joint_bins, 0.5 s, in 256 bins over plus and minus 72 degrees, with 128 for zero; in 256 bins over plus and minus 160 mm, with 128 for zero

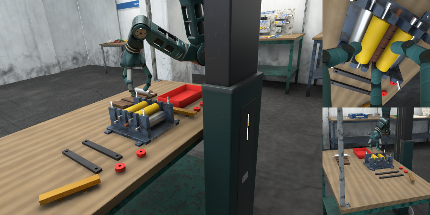R joints -65 -17 142 -37 -102 -130, 222 152 160, 0 0 -100, -100 -1 0, 52, tips 0 -34 152, 29 17 153, -30 18 153. Torso joints 823. Base. Camera -475 706 411, 67 -65 -36, -72 -69 -9

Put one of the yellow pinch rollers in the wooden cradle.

128 128 128 128 128 128 89 128 128 128 128 128 128 128 128 128 128 133 128 133
